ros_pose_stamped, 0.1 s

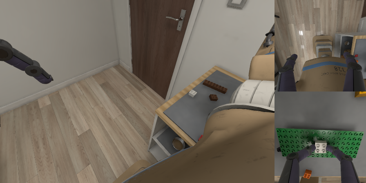R -83 -571 78, -1 1 -100, -100 0 1, 24, tips 0 -19 145, 0 21 146. L 279 53 400, 0 0 -100, 0 -100 0, 126, tips 0 75 146, 0 -74 147. Base. Head -38 48. Camera 88 -53 510, 53 -41 -74, -62 -79 0
right_pose: {position: {x: -0.0832, y: -0.5705, z: 0.0781}, orientation: {x: 0.707, y: -0.707, z: -0.008, w: 0.002}}
right_gripper: {position: 0.0242}
right_thumb: {thumb_x: 0.0000, thumb_y: -0.0194, thumb_z: 0.1447}
right_index: {index_x: 0.0000, index_y: 0.0215, index_z: 0.1455}
left_pose: {position: {x: 0.2787, y: 0.0529, z: 0.3995}, orientation: {x: -1.000, y: 0.000, z: 0.001, w: 0.000}}
left_gripper: {position: 0.1261}
left_thumb: {thumb_x: 0.0000, thumb_y: 0.0746, thumb_z: 0.1460}
left_index: {index_x: 0.0000, index_y: -0.0741, index_z: 0.1465}
base: {forward: 0.0000, left: 0.0000, turn_left: 0.000}
head: {pan: -0.663, tilt: 0.836}

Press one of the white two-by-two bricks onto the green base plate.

right_pose: {position: {x: -0.0837, y: -0.5715, z: 0.0781}, orientation: {x: 0.707, y: -0.707, z: -0.008, w: 0.002}}
right_gripper: {position: 0.0094}
right_thumb: {thumb_x: 0.0000, thumb_y: 0.0125, thumb_z: 0.1277}
right_index: {index_x: 0.0000, index_y: -0.0247, index_z: 0.1173}
left_pose: {position: {x: 0.2779, y: 0.0518, z: 0.3992}, orientation: {x: -1.000, y: 0.000, z: 0.001, w: 0.001}}
base: {forward: -0.0332, left: 0.0401, turn_left: 0.003}
